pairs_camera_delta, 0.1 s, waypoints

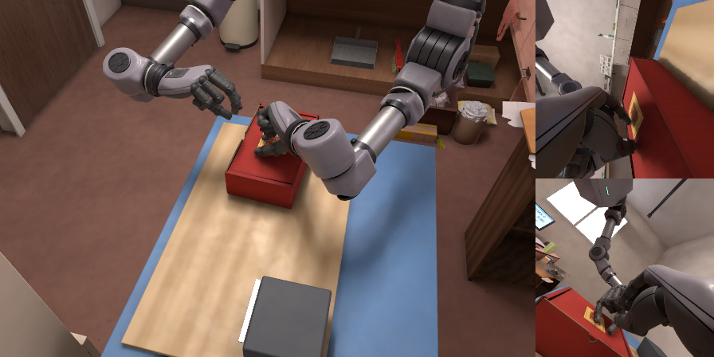R -74 -136 859, 70 66 27, 63 -39 -67, 14, tips 15 33 125, 22 61 125, 5 61 125, -11 40 66, -27 37 59. L -11 -73 875, -67 28 68, -19 83 -53, 13, tips 14 -27 124, 22 -66 125, 5 -43 74, -11 -40 66, -27 -38 59. Base. Camera 1515, 0 -66 -75

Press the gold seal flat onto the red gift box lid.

R: position x=+0 y=+0 z=+0 grip=+1 thumb thumb_x=-1 thumb_y=-1 thumb_z=-1 index index_x=+0 index_y=-1 index_z=+0 middle middle_x=+0 middle_y=+1 middle_z=+0 ring ring_x=+0 ring_y=+0 ring_z=-1 little little_x=+0 little_y=+0 little_z=+0 | L: position x=+2 y=-3 z=-2 rotation rx=-0.1 ry=+0.3 rz=-0.3 grip=+1 thumb thumb_x=+2 thumb_y=+1 thumb_z=+1 index index_x=+0 index_y=+0 index_z=+1 middle middle_x=+0 middle_y=+0 middle_z=+0 ring ring_x=+0 ring_y=+0 ring_z=+0 little little_x=+0 little_y=+0 little_z=+0 | base forward=+0 left=+0 turn_left=+0.0
